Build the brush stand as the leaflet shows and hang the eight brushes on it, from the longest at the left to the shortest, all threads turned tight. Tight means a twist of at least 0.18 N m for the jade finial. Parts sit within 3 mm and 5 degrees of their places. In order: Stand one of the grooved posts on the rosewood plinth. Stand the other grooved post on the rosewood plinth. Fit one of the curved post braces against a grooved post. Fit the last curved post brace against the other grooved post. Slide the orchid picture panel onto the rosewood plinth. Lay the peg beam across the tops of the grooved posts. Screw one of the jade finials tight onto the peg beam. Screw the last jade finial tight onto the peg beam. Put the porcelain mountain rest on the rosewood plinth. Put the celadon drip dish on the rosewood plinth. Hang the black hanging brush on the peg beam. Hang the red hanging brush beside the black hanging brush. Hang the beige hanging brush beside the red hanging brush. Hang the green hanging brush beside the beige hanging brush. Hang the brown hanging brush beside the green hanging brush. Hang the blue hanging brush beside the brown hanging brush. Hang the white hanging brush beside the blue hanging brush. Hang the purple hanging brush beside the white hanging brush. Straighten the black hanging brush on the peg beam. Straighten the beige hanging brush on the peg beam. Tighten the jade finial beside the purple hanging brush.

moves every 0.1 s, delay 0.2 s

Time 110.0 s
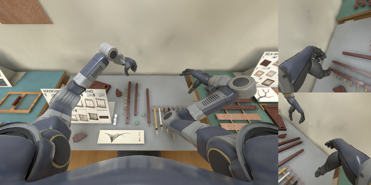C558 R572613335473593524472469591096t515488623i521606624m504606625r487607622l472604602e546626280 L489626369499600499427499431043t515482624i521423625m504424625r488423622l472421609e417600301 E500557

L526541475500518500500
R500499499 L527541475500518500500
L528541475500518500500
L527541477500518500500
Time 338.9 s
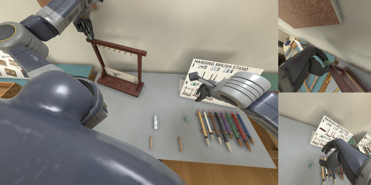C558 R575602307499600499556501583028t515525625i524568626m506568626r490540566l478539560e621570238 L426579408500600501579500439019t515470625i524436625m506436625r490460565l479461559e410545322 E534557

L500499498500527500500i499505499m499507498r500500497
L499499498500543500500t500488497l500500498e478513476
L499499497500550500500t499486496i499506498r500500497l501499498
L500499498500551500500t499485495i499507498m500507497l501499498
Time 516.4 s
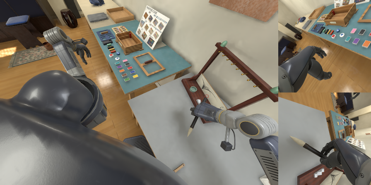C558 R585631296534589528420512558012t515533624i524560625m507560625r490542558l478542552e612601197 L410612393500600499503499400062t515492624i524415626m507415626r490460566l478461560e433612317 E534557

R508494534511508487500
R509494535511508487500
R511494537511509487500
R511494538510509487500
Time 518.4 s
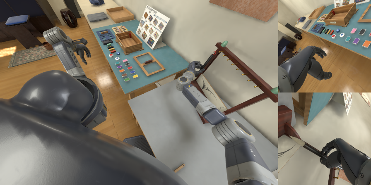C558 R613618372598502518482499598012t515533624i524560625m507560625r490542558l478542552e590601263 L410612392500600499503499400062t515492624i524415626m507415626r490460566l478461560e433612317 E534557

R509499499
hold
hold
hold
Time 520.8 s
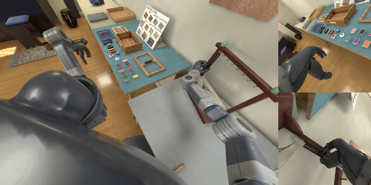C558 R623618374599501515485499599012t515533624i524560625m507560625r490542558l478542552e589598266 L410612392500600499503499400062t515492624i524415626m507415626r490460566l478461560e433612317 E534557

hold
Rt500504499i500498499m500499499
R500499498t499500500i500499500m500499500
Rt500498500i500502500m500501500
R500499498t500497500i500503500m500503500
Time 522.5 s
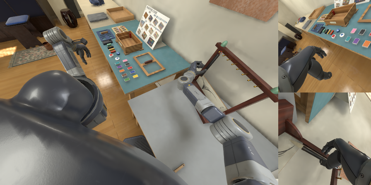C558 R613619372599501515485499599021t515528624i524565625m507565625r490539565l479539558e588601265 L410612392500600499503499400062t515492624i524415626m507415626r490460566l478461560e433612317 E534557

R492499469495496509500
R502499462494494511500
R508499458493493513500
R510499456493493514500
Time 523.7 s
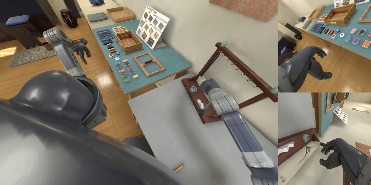C558 R612620328577554533455509589021t515528624i524565625m507565625r490541566l479539560e610607218 L410612392500600499503499400062t515492624i524415626m507415626r490460566l478461560e433612317 E534557

R512499457492493515500
R513500457492493515500
R513501457492492515500
R513501457492492515500
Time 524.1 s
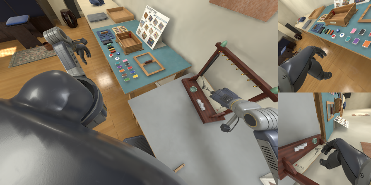C558 R616620307557575534442507581021t515528624i524565625m507565625r490541566l479539560e614597194 L410612393500600499503499400062t515492624i524415626m507415626r490460566l478461560e433612317 E534557

R512502457492493515500
R512505457492493515500
R512508457492492515500
R513511457492492515500
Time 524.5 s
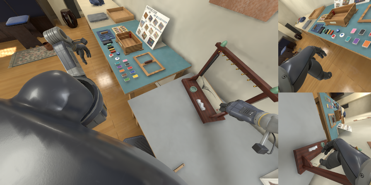C558 R619621291537587531432502574021t515528624i524565625m507565625r490541566l479539560e611595184 L410612393500600499503499400062t515492624i524415626m507415626r490460566l478461560e433612317 E534557

R513514457492493515500
R513517458492493515500
R512518458492493514500e500495496
R511518459492493514500e502494498
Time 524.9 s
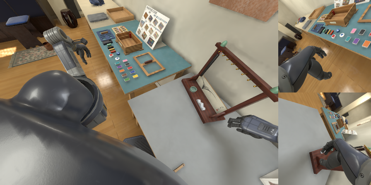C558 R622626272513596524424494565021t515528624i524565625m507565625r490541566l479539560e607595178 L410612393500600499503499400062t515492624i524415626m507415626r490460566l478461560e433612318 E534557

R510516464493493513500e504495501
R508514471494494510500
R506509480496497507500
R503504490498499503500
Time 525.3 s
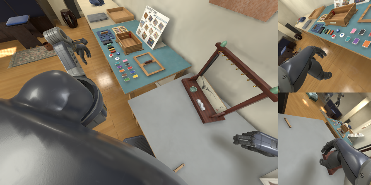C558 R626634255491598515420484557021t515528624i524565625m507565625r490541566l479539560e607593176 L410612393500600499503499400062t515492624i524415626m507415626r490460566l478461560e433612318 E534557

hold
hold
hold
hold
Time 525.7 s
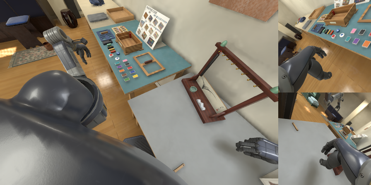C558 R627637250484598511419481555021t515528624i524565625m507565625r490541566l479539560e608593177 L410612393500600499503499400062t515492624i524415626m507415626r490460566l478461560e433612318 E534557

hold
R499500500
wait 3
R500500499 B499497497
B497488486
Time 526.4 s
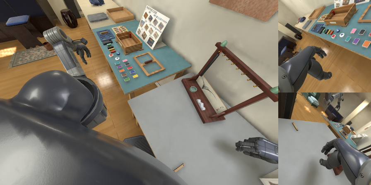C558 R627637250484598511419481556021t515528624i524565625m507565625r490541566l479539560e608593177 L410612393500600499503499400062t515492624i524415626m507415626r490460566l478461560e433612318 E534557

B493476471
B490464457
B486455446
B484447437
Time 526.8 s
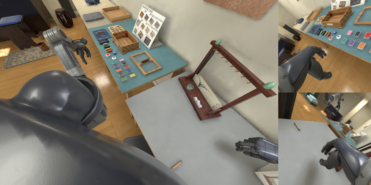C558 R628636249485598510419482556021t515528624i524565625m507565625r490541566l479539560e610593171 L410613392501600499503499400062t515492624i524415626m507415626r490460566l478461560e438612315 E534557

R500499499500500500500 B482443431
B481442429
B481443430
R498499499 B483446435
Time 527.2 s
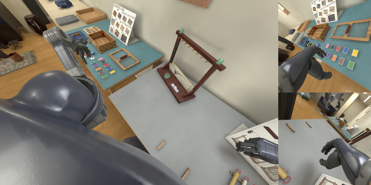C558 R627637250484598510419481556021t515528624i524565625m507565625r490541566l479539560e608593171 L410611392500600499503499400062t515492624i524415626m507415626r490460566l478461560e437612316 E534557

B485453443
B488462453
B492472466
B496484481
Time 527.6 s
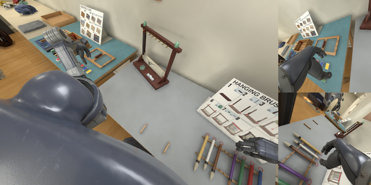C558 R627637250484598511419481556021t515528624i524565625m507565625r490541566l479539560e607593178 L409611393500600499503499400062t515492624i524415626m507415626r490460566l478461560e432612318 E534557

hold
hold
hold
R500500498
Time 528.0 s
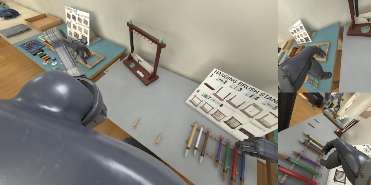C558 R626637251484598511419481556021t515528624i524565625m507565625r490541566l479539560e607593178 L409611393500600499503499400062t515492624i524415626m507415626r490460566l478461560e432612319 E533557

hold
hold
hold
hold
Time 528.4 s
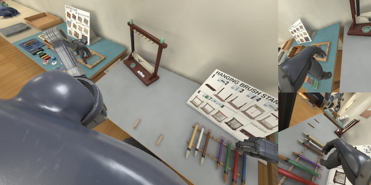C558 R627637250484598510419481556021t515528624i524565625m507565625r490541566l479539560e608593177 L410611393500600499503499400062t515492624i524415626m507415626r490460566l478461560e433612318 E534557

E499500
E486500
E460500
E427500
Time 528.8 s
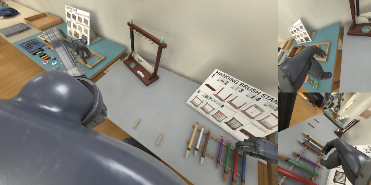C558 R627637250485598510419481556021t515528624i524565625m507565625r490541566l479539560e608593177 L410612393500600499503499400062t515492624i524415626m507415626r490460566l478461560e433612317 E533557

E395500
E372500
E361500
E364500
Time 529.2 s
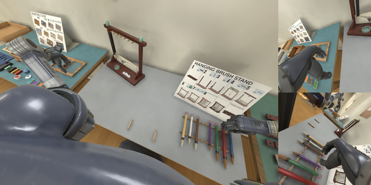C558 R615637290482598505405481526021t515528624i524565625m507565625r490541566l479539560e621593215 L363612354501600499535499406062t515492624i524415626m507415626r490460566l478461560e409612291 E515557

E379500
E405500
E440500
hold
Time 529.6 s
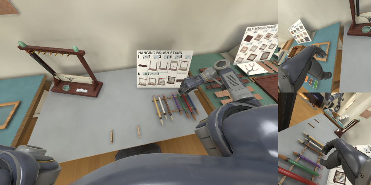C558 R572637339482598495405481476021t515528624i524565625m507565625r490541566l479539560e614593277 L321612270501600500577499436062t515492624i524415626m507415626r490460566l478461560e393612238 E485557

hold
hold
hold
hold
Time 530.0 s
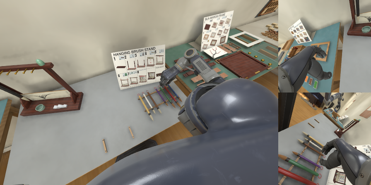C558 R549637351483598492412481457021t515528624i524565625m507565625r490541566l479539560e603593299 L317612233501600500588499453062t515492624i524415626m507415626r490460566l478461560e394612216 E473557

hold
R508506499
R517513498
R523519497
R527522497
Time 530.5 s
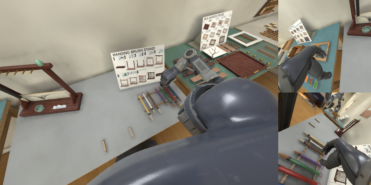C558 R551639351483598492412481457021t515528624i524565625m507565625r490541566l479539560e603593299 L317612232501600500589499454062t515492624i524415626m507415626r490460566l478461560e394612215 E473557

R529523497500501500500
R527522498e501501496
R524519498
R519515498
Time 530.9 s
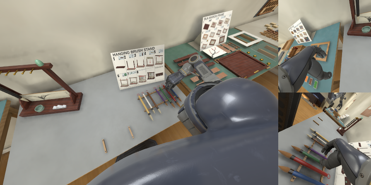C558 R562648350483598492411481458021t515528624i524565625m507565625r490541566l479539560e603596296 L317612232501600500589499454062t515492624i524415626m507415626r490460566l478461560e394612215 E473557

R511509498
hold
hold
hold
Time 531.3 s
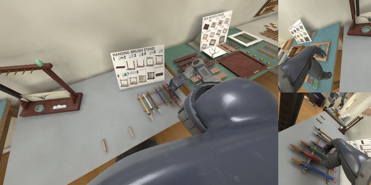C558 R568654350483598492411481458021t515528624i524565625m507565625r490541566l479539560e603596295 L317612232501600500589499454062t515492624i524415626m507415626r490460566l478461560e394612215 E473557

hold
R493493500
R484486501
R478480501
R474477501e501495504
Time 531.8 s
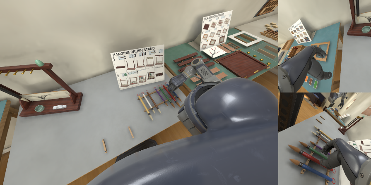C558 R565651350483598492411481458021t515528624i524565625m507565625r490541566l479539560e603596295 L317612232501600500589499454062t515492624i524415626m507415626r490460566l478461560e394612215 E473557

R473476501e501494506
R473477501e499496507
R477480501e498497507
R483484501e498497506
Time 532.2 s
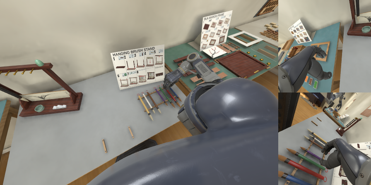C558 R553641351483598492411482457021t515528624i524565625m507565625r490541566l479539560e603594297 L317612232501600500589499454062t515492624i524415626m507415626r490460566l478461560e394612216 E473557

R490491500e499498504
R497497499
hold
hold
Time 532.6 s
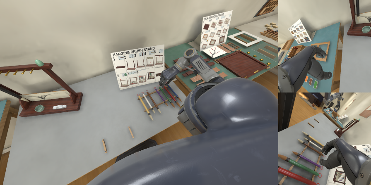C558 R548637352483598492411481458021t515528624i524565625m507565625r490541566l479539560e603593299 L317612232501600500589499454062t515492624i524415626m507415626r490460566l478461560e394612215 E473557

hold
B501500500
B509500499
B522499499
